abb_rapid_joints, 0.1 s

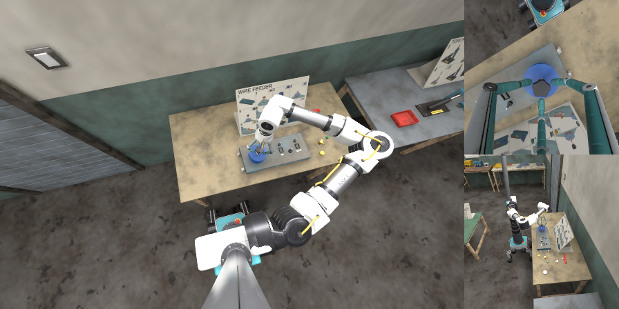R joints 121 65 -108 118 -79 89 -160, 422 -242 146, 0 0 -100, 85 53 0, 48, tips 0 -31 200, 26 15 200, -27 15 199. Torso joints 278. Base. Camera 117 -22 976, 35 -8 -93, -24 -97 0
MoveAbsJ [121.0,64.9,-108.4,118.5,-78.7,89.4,-160.4], vmax, fine, tool0;
g_MoveTo 48.3;
Set_thumb [0.0,-30.7,199.9];
Set_index [26.0,15.2,199.6];
Set_middle [-26.7,15.4,199.0];
Set_torso [277.8];
Set_base [0.0,0.0,0.0];

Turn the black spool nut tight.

MoveAbsJ [120.4,65.0,-107.7,118.5,-78.8,89.6,-167.8], vmax, fine, tool0;
g_MoveTo 48.4;
Set_thumb [0.0,-30.6,199.9];
Set_index [25.5,15.1,199.6];
Set_middle [-26.8,15.5,198.9];
